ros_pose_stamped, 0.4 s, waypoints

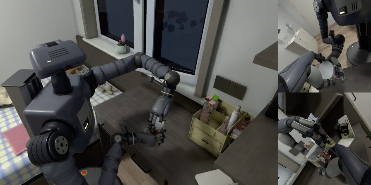R 467 64 175, 61 78 -11, 79 -61 3, 35, tips 15 22 125, 20 81 127, 4 63 125, -12 76 121, -28 82 109. L 450 42 243, 0 -2 -100, 49 87 -2, 59, tips 13 -10 124, 24 -84 125, 6 -85 126, -10 -43 56, -22 -42 51. Base. Camera 402 -620 880, -5 82 -57, 100 6 0
right_pose: {position: {x: 0.4669, y: 0.0641, z: 0.1745}, orientation: {x: -0.665, y: -0.338, z: -0.603, w: 0.283}}
right_gripper: {position: 0.0350}
right_thumb: {thumb_x: 0.0153, thumb_y: 0.0221, thumb_z: 0.1251}
right_index: {index_x: 0.0202, index_y: 0.0809, index_z: 0.1272}
right_middle: {middle_x: 0.0043, middle_y: 0.0633, middle_z: 0.1254}
right_ring: {ring_x: -0.0125, ring_y: 0.0764, ring_z: 0.1209}
right_little: {little_x: -0.0277, little_y: 0.0825, little_z: 0.1092}
left_pose: {position: {x: 0.4495, y: 0.0423, z: 0.2431}, orientation: {x: 0.254, y: 0.967, z: -0.011, w: 0.004}}
left_gripper: {position: 0.0592}
left_thumb: {thumb_x: 0.0132, thumb_y: -0.0100, thumb_z: 0.1243}
left_index: {index_x: 0.0245, index_y: -0.0835, index_z: 0.1255}
left_middle: {middle_x: 0.0058, middle_y: -0.0849, middle_z: 0.1256}
left_ring: {ring_x: -0.0098, ring_y: -0.0432, ring_z: 0.0561}
left_little: {little_x: -0.0219, little_y: -0.0421, little_z: 0.0511}
base: {forward: 0.0000, left: 0.0000, turn_left: 0.000}

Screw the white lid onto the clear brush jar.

right_pose: {position: {x: 0.4642, y: 0.0638, z: 0.1747}, orientation: {x: -0.647, y: -0.369, z: -0.588, w: 0.316}}
right_gripper: {position: 0.0200}
right_thumb: {thumb_x: 0.0144, thumb_y: 0.0538, thumb_z: 0.1173}
right_index: {index_x: 0.0207, index_y: 0.0715, index_z: 0.1274}
right_middle: {middle_x: 0.0047, middle_y: 0.0532, middle_z: 0.1215}
right_ring: {ring_x: -0.0125, ring_y: 0.0765, ring_z: 0.1209}
right_little: {little_x: -0.0272, little_y: 0.0751, little_z: 0.1099}
left_pose: {position: {x: 0.4509, y: 0.0429, z: 0.2430}, orientation: {x: 0.562, y: 0.827, z: -0.006, w: 0.002}}
left_gripper: {position: 0.0443}
left_thumb: {thumb_x: 0.0182, thumb_y: -0.0628, thumb_z: 0.1055}
left_index: {index_x: 0.0212, index_y: -0.0545, index_z: 0.1195}
left_middle: {middle_x: 0.0052, middle_y: -0.0556, middle_z: 0.1171}
left_ring: {ring_x: -0.0100, ring_y: -0.0430, ring_z: 0.0559}
left_little: {little_x: -0.0214, little_y: -0.0416, little_z: 0.0513}
